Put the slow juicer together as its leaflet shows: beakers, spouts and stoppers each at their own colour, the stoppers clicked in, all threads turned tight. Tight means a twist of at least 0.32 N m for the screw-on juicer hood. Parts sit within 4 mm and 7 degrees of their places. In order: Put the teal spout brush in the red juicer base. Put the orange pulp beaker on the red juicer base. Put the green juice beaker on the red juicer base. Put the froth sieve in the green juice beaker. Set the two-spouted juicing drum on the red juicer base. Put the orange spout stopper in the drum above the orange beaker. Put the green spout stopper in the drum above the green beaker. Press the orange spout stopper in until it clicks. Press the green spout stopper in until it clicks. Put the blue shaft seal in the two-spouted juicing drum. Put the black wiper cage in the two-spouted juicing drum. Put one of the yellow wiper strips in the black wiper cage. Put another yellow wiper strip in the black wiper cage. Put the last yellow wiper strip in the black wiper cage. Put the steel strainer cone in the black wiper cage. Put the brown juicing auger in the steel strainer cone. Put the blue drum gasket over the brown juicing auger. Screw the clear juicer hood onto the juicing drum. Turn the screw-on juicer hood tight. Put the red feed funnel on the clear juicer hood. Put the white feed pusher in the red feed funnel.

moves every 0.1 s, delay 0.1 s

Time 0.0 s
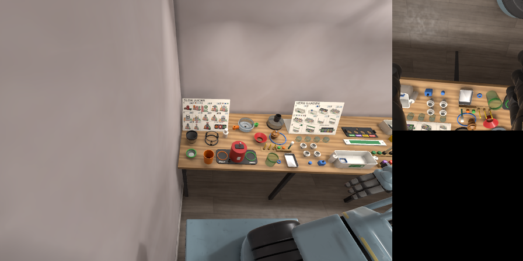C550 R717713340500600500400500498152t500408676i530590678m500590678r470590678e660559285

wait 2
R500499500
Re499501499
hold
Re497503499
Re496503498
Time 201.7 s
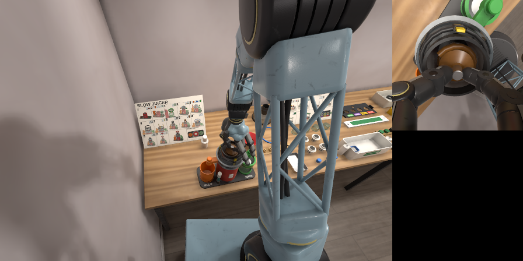C550 R548678378507600495573492432010t500482675i530595676m500515677r470605672e535514315

hold
Rt500511496m500483493
R500500500500501500500t500504499m500494498
Rt500499500m500501500
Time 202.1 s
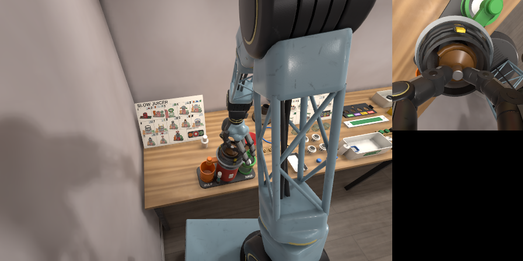C550 R548678378506600495573492432010t500481675i530595676m500515678r470605672e534514315

hold
Rt500499500
Rt500499500m500500499
Rt500497500m500502500
Rt500492500i500510495m500508500r500507496
Rt500489500i500517491m500512500r500511493
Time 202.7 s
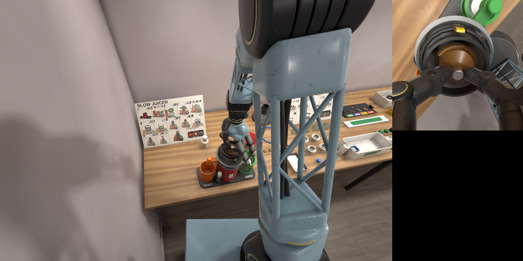C550 R548678378506600495573492432019t500478676i530597676m500520678r470606672e534514315

R500498500t500488500i500519489m500512500r500514489
R500489500t500488500i500516489m500512500r500513490
R502480501500499500500t500488500i500511491m500511500r500509492
R510483507500498500500t500487500i500510492m500511500r500508493
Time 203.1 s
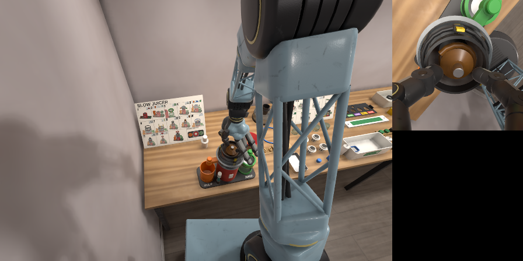C550 R548673378506600495573492432047t500464676i530618663m500535678r470619662e536513311

R519494515500497500500t500487500m500511500
R525505522499496501500t500487500m500512500r500503497
R527511523500496501500t500487500i500501499m500512500r500503497
R528514522501496500500t500487500m500512500
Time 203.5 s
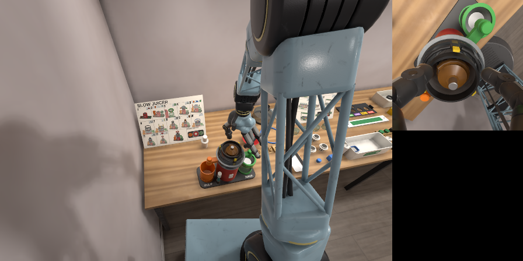C550 R558674386506600495577492436075t500449676i530624657m500548678r470618663e539515318

R528514522501496500500t500487500m500512500r500503497
R527514523500495501500t500488500i500502498m500512500r500503497
R528514523500495501500t500488500m500512500
R528514522501495500500t500488500m500512500r500505496
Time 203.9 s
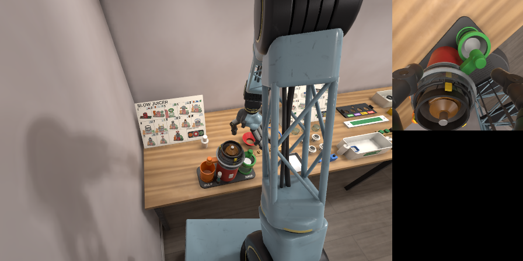C550 R570680396505600495581493442104t500435676i530623659m500563678r470616665e544521330

R527514522501495500500t500487500m500511500
R527514522501494500500t500488500m500511500
R528514522501494501500t500488500m500511500r500505496
R528514522501494501500m500511500r500504496
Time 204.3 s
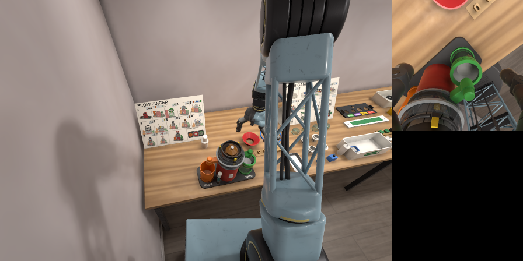C550 R581687406505600496586494449132t500421676i530623659m500577678r470621660e550528340

R528514522501494500500t500490501m500511500
R527514522501494500500t500492501m500509500r500504496
R527513522501494501500
R528513522501495501500t500496499
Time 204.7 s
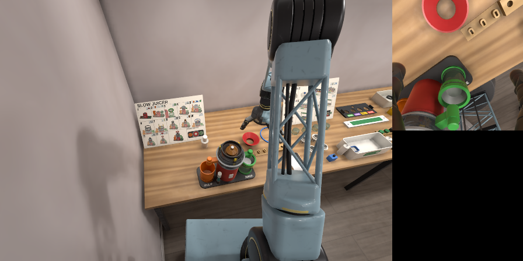C550 R593693416504600496590495458152t500411677i530623659m500589678r470621660e559536349

R528514522501495500500t500497499
R527514522501494500500
R527514522501494500500
R528514523502494500500
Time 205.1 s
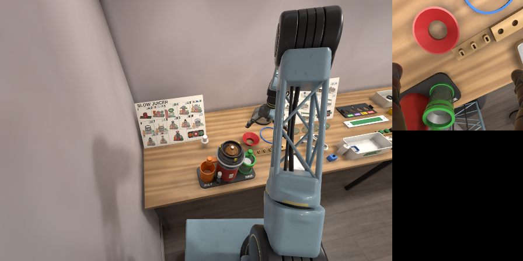C550 R605699426504600497594495465152t500408676i530623659m500590678r470621660e567545357

R528514523502495501500e526520513
R528514522501495501500e526521512
R528514522501495500500e523523512
R527514522501495500500r500505496
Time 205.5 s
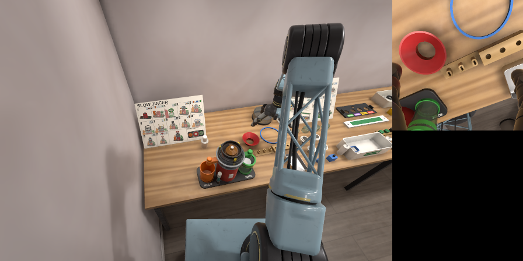C550 R617705436503600498596497473152t500408676i530623659m500590678r470621660e578555363

R526514522501495500500
R527516521501496500500r500503497
R525518521501497500500
R522523518501497500500
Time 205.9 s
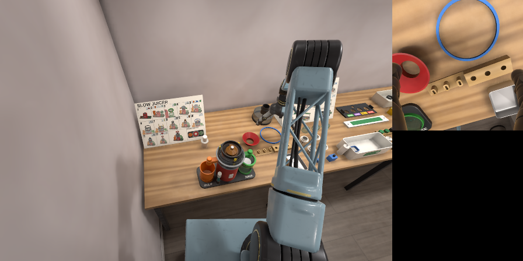C550 R628712445503600498598497479152t500408676i530623659m500590678r470625657e586567369

R517526514501497500500
R511523508
R504516504
R500508501
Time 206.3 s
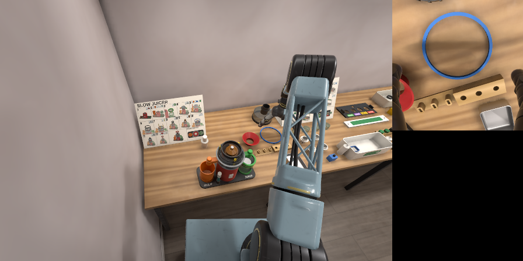C550 R633722450502600499598498482152t500408676i530623659m500590678r470625657e591577373

hold
hold
hold
R501508501
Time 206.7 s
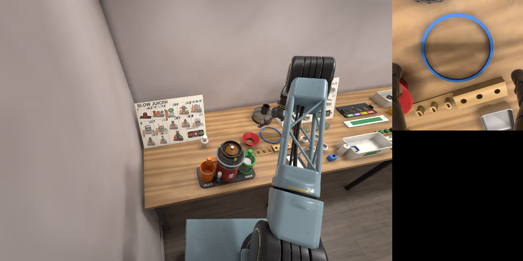C550 R633722450503600499598497482152t500408676i530623659m500590678r470625657e591577373

R501517501
R501527501
R501531502
R501530501
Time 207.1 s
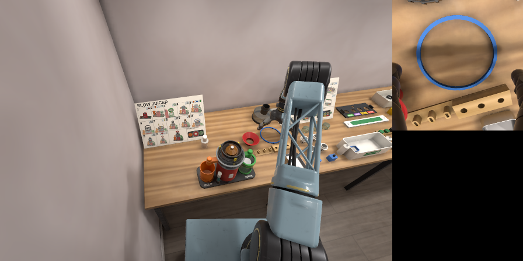C550 R634733450502600499598497482152t500408676i530623659m500590678r470625657e592585376

R501524501
R501517500
R500511500
R500505500
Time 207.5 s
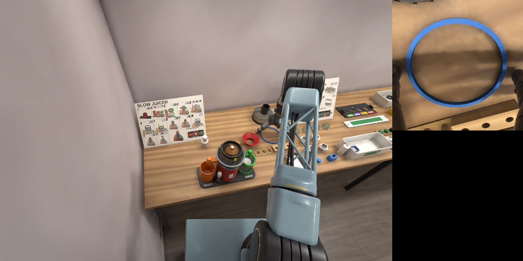C550 R634740451502600499598498482152t500407676i530623659m500590678r470625657e593591377

Rt500501500
hold
hold
Rt500503501i500502498m500499500
R499502500500501499500t500507501m500496500
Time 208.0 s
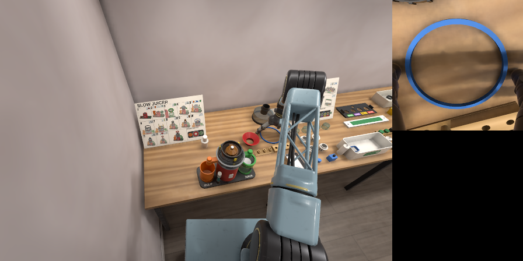C550 R634741451501600500598499482152t500407675i530623659m500590678r470625657e594591377

Rm500496500
Rm500496500
Rt500507501m500496500
Rm500496500
Rt500507501m500496500
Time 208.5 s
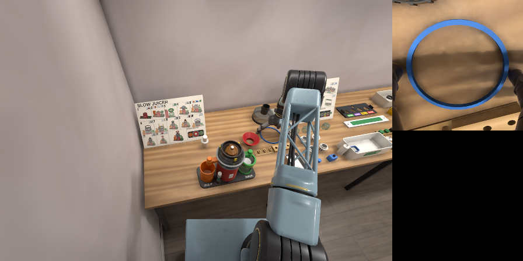C550 R634741451501600500598499481150t500411675i530622659m500584678r470625657e594591377

Rt500507501m500496500
Rm500495500
Rt500507501m500495500
Rm500495500
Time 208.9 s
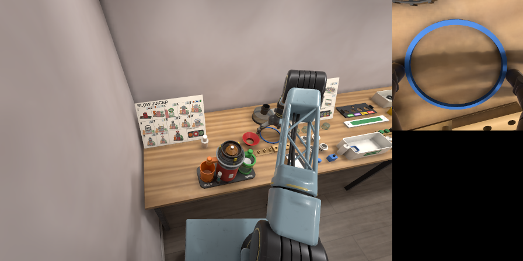C550 R634741451501600500598499481143t500413674i530622659m500580678r470625657e594591377

Rt500504502i500502498m500497501r500499501
R500501499t500506503i500499501m500494502r500494505
R500500499t500507503i500496503m500492502r500493506
R500499499500499498500t500508502i500495504r500493506
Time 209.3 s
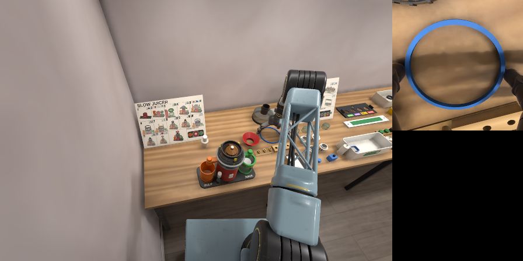C550 R634741451501600500598499481139t500414675i530621661m500577679r470622659e594591377

R500497499i500495504r500492506
R500491499i500493505m500497500r500492506
R499483499t500505501m500496500r500492506
R495469496499501500500m500496500r500493505
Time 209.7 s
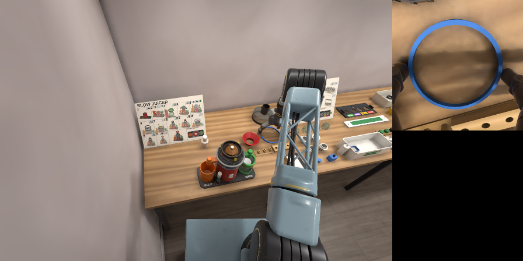C550 R634738450503600500598498482129t500420676i530614666m500572679r470613666e592587376

R490458492499502500500t500504500i500495503m500496500
R483451486500504500500t500504500i500495503m500496500r500498501
R475451479500506500500t500504500m500495500r500499500
R469454474499507501500t500504500i500496502m500495500r500499500
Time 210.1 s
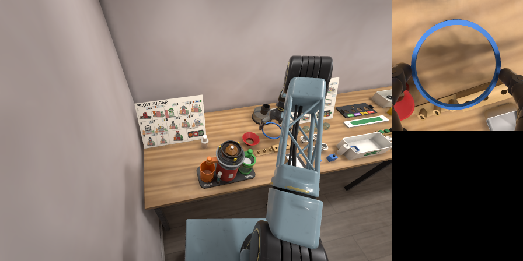C550 R629720446503600501597498477123t500423677i530608670m500569679r470607670e585568370

R466458472499508501500t500504500m500495500r500498501
R464462470499509501500t500505500m500495500r500498501e475454475
R461464468499509501500m500495500r500498501
R461466467499509501500t500505500m500495500
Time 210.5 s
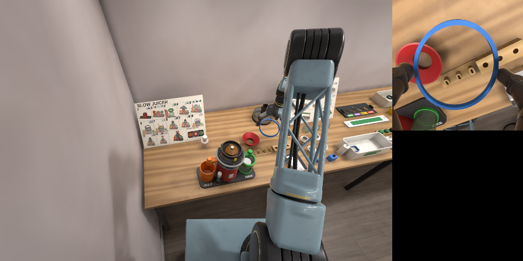C550 R614702433502600501594498465115t500427677i530605671m500565679r470605671e574548359

R460467467499510501500m500494500
R459468467499510501500t500505500m500494500
R459469466499510501500t500505500m500494500
R459471465499510501500t500505500m500495500
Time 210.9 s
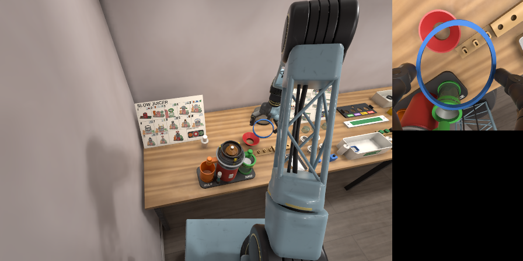C550 R597688419501600501588499452107t500431676i530605671m500561678r470604671e562532345

R458473465499510501500t500505500m500494500
R457475465499510501500t500506500
R456477464499510501500m500494500
R455480463499509501500t500506500m500494500
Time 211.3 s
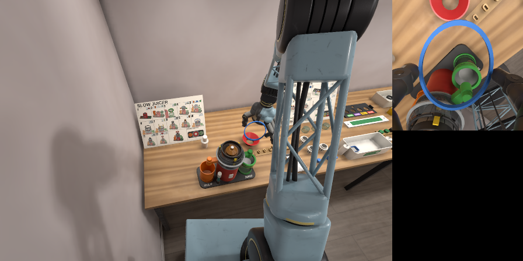C550 R579677403500600501579501439099t500435676i530605671m500558678r470604671e551520328

R455481463499509501500t500505500m500494500
R455482463499508500500t500506500m500494500
R456485463499507500500m500494500
R460495468499505501500t500506500m500494500
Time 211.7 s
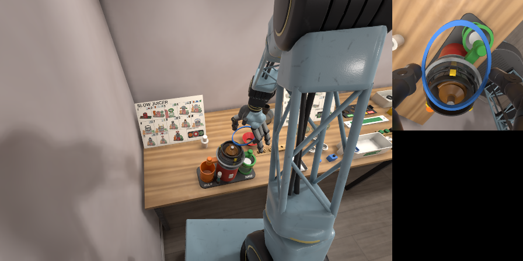C550 R560669387500600502571501429091t500439676i530605671m500554678r470604671e544511310

R469506475499504501500
R481513486t500506500m500495500
R492514494m500494500
R499509498t500505500
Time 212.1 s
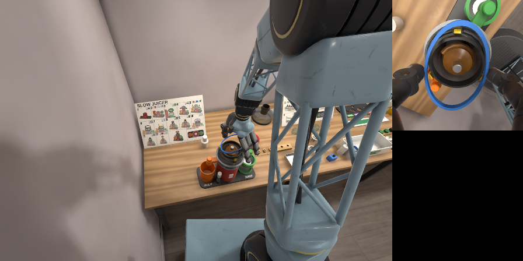C550 R549671378500600501567501426085t500442676i530605671m500551678r470604671e541510308

Rt500505499m500494499
R500499500t500505499m500494499
Rt500505499m500494499
R500501500t500506500m500493500
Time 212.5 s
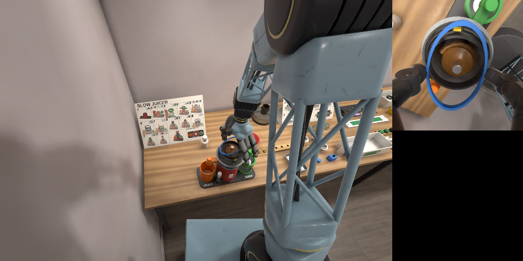C550 R549673378500600501567501426078t500446675i530605671m500547678r470604671e541511308

R499505501
R498509502t500506500m500493500
R498509502
R499506500t500505500m500493499
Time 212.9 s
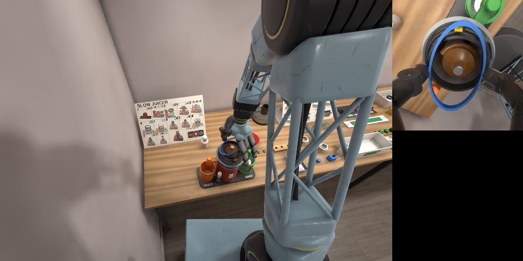C550 R548675378500600501567501426073t500448676i530605671m500545678r470604671e540512311

R500503499t500506500
hold
hold
hold
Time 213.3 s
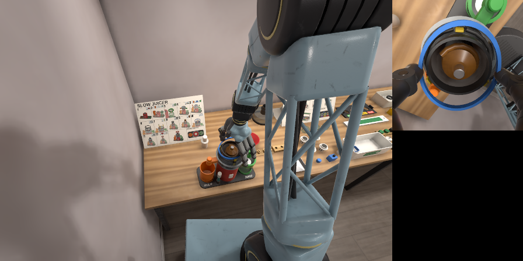C550 R548677378500600501567501426110t500436675i530605671m500570677r470604671e540512312

R500500500t500519500m500465500
hold
hold
hold
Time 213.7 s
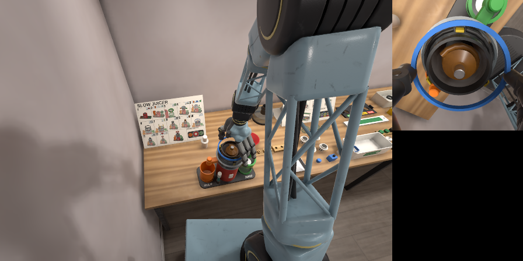C550 R548677378500600501567501426126t500428675i530605671m500578676r470604671e540512312

hold
hold
hold
R501504500
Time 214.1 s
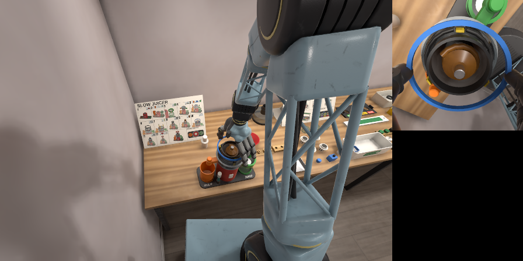C550 R548677378500600501567501426130t500424674i530605671m500578676r470604671e540512312

R502509500
R502513500
R501514500
R500513500
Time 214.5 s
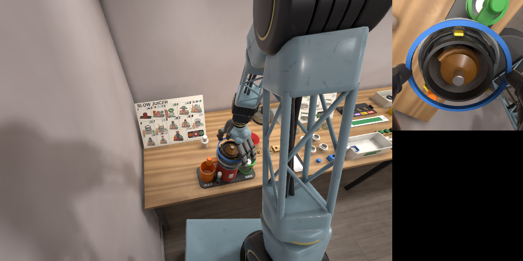C550 R549682378500600501567501426132t500423674i530605671m500579676r470604671e539515317

R499511500
R500508500500501500500
R501506500
hold
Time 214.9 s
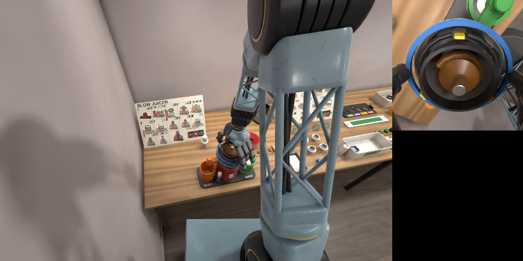C550 R549686378500600501567501425134t500423674i530605671m500580675r470604671e539516320

R500502500
R498501501
R497501502
R498502502
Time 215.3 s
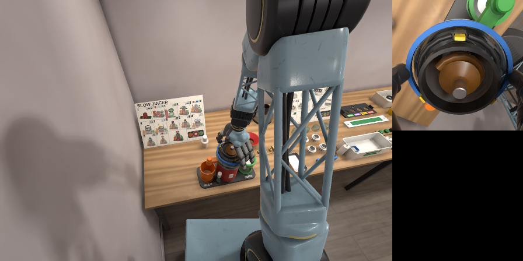C550 R548686378500600501567501425136t500422674i530605671m500582675r470604671e538517321

R500503501
R500505500
R500507500
R501507499
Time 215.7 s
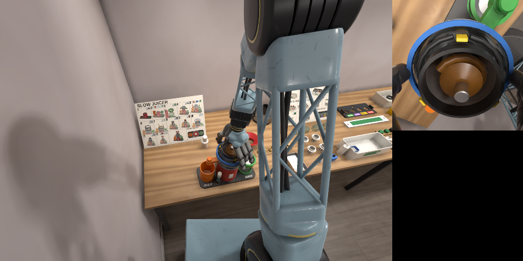C550 R548689379500600500566501425137t500422674i530605671m500583674r470604671e538518323

R501505499
R501503499
hold
hold
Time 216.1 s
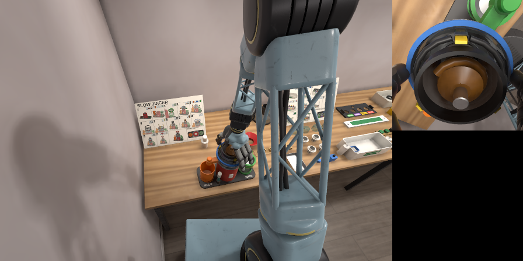C550 R548690378500600501567501425138t500422674i530605671m500583674r470604671e538519324

hold
Rt500524503m500464504
R500500500t500510503m500488503
R500500500500501500500t500500501m500501500
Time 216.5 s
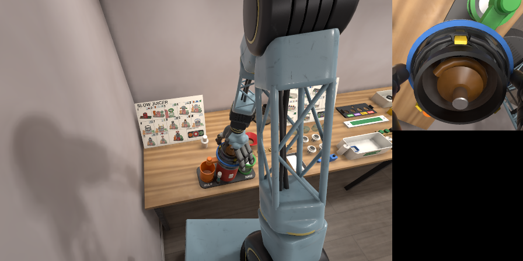C550 R548690378500600501567501425139t500421674i530605671m500584674r470604671e538519324

Rt500500501e504500500
Rt500499500
Rt500499500m500500501
Rt500497500m500502500
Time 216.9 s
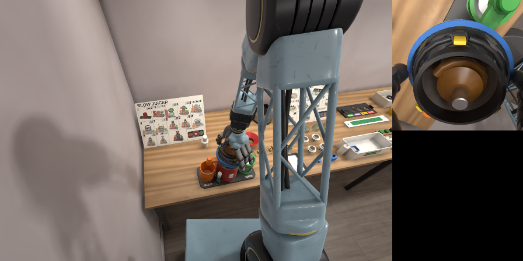C550 R548690378500600501566501425144t500419674i530605671m500586674r470604671e539519324

Rt500492501i500507496m500505501r500507496
Rt500491502i500513492m500506502r500513492
Rt500492501i500514490m500503503r500515490
Ri500512491m500499503r500512491
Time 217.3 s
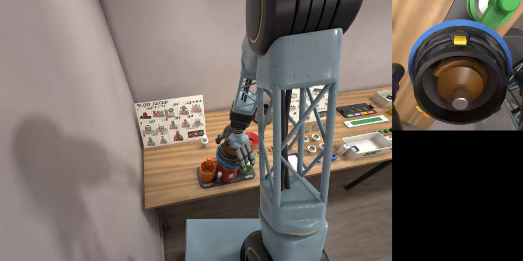C550 R548690378500600501566501425152t500409676i530616664m500593676r470616665e539519324

R500499500i500508493m500497502r500508493
R500492500500499500500
R500484500i500503498m500498501r500503497
R500474499
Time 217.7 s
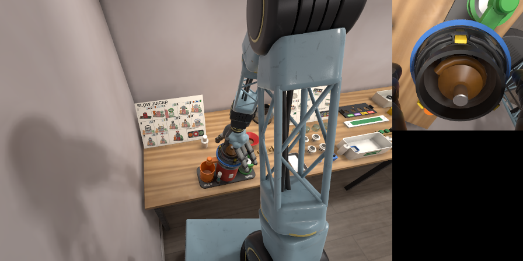C550 R548687378499600501567501425152t500408676i530623658m500590678r470623658e539517321

R501468500
R500467500
R500472500
R500484500
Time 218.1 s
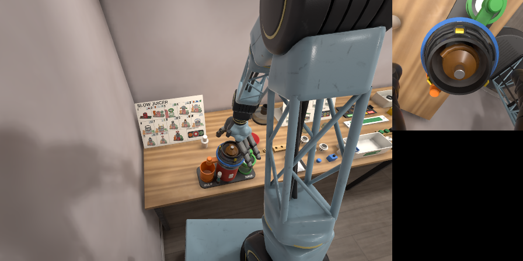C550 R548673378499600501567501425152t500408676i530624657m500590678r470624657e541511309

hold
R500500501
hold
R500499499
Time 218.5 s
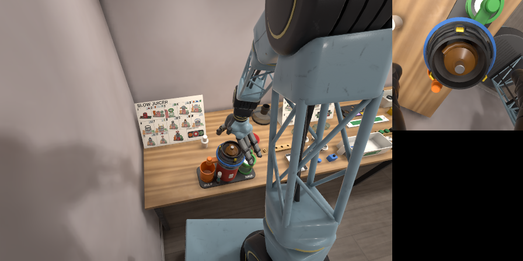C550 R548672378500600501567501425152t500408676i530624657m500590678r470624657e541511308

R500493499
R500487500
R500485500
R501487500
